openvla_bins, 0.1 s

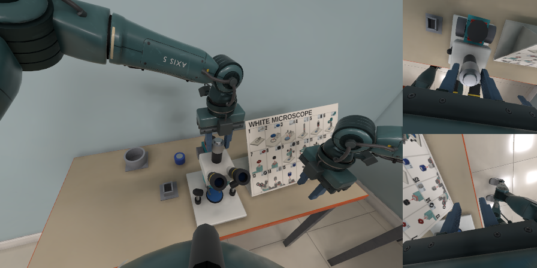R 305 155 472, -1 75 66, 24 64 -72, 37. L 47 32 474, 1 74 67, 97 -16 17, 42. Base. Camera 613, 0 -75 -66

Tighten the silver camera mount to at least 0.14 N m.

128 128 128 128 128 128 85 128 128 128 128 95 99 97 128 128 128
